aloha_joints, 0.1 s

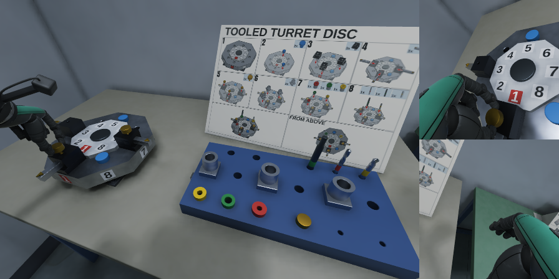R joints 116 87 -56 118 84 -112 48, 372 -401 306, 0 1 -100, 90 -43 0, 96, tips 15 -12 123, 21 106 124, 4 106 125, -13 107 122, -28 104 102. L joints 98 118 -78 131 66 -78 59, 351 507 104, 0 0 -100, -72 -69 0, 8, tips 6 -30 124, 26 -62 126, 7 -45 69, -10 -42 63, -22 -41 56. Torso joints 219. Base. Head 17 32. Camera 153 26 384, 72 25 -65, 29 -96 -5
[1.702, 2.060, -1.359, 2.285, 1.157, -1.358, 1.024, 0.08, 0.006, -0.030, 0.124, 0.026, -0.062, 0.126, 0.007, -0.045, 0.069, -0.010, -0.042, 0.063, -0.022, -0.041, 0.056, 2.017, 1.522, -0.974, 2.061, 1.465, -1.960, 0.841, 1.00, 0.015, -0.012, 0.123, 0.021, 0.106, 0.124, 0.004, 0.106, 0.125, -0.013, 0.107, 0.122, -0.028, 0.104, 0.102, 0.219, 0.000, 0.000, 0.000, 0.300, 0.555]

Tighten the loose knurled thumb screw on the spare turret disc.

[1.702, 2.060, -1.359, 2.284, 1.157, -1.356, 1.022, 0.00, 0.005, -0.040, 0.123, 0.027, -0.053, 0.124, 0.007, -0.045, 0.068, -0.010, -0.042, 0.063, -0.021, -0.041, 0.055, 2.017, 1.521, -0.974, 2.061, 1.465, -1.960, 0.841, 1.00, 0.015, -0.012, 0.123, 0.021, 0.106, 0.124, 0.004, 0.106, 0.125, -0.013, 0.107, 0.122, -0.028, 0.104, 0.102, 0.219, 0.000, 0.000, 0.000, 0.299, 0.555]
